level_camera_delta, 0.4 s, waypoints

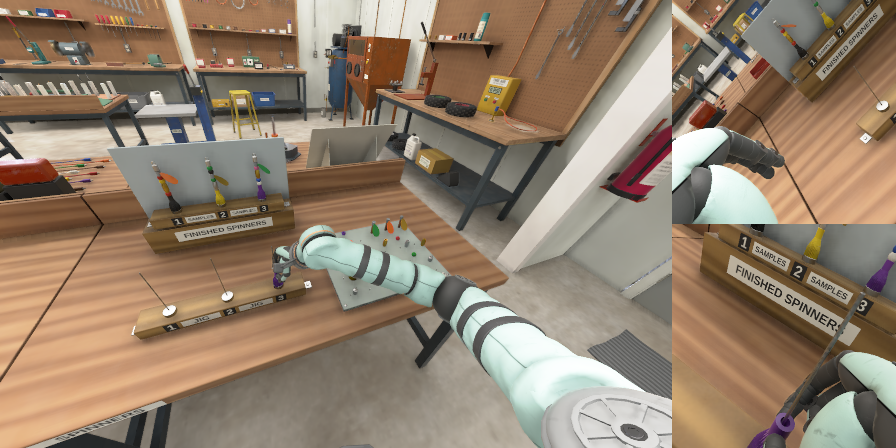R -132 484 370, -35 92 -18, -47 0 88, 4, tips 15 26 90, 15 48 92, 5 38 53. L -458 231 -2, 0 100 0, 34 0 -94, 81, tips 13 10 103, 18 -89 104, 3 -90 105. Base. Head -20 32. Camera 549, 3 63 77, 100 -5 0

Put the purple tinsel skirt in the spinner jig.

R515493507500500500507t499494501i500507500m500500501 L501500500500500500500 B500500500
